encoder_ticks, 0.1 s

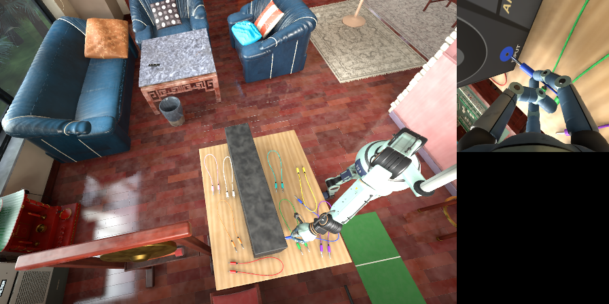R joints -28 50 76 -41 26 -115, 656 287 61, 52 -1 -85, -85 6 -52, 13, tips 0 27 99, 7 5 147, -5 6 146. Torso joints 304. Base. Camera 918 402 1254, -2 -52 -86, -98 20 -9
1728,2618,2916,1577,2345,738,13,0,27,99,7,5,147,-5,6,146,304,0,0,2048

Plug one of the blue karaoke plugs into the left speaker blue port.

1732,2624,2895,1613,2354,693,14,0,27,99,-7,3,139,11,2,136,304,0,0,2048
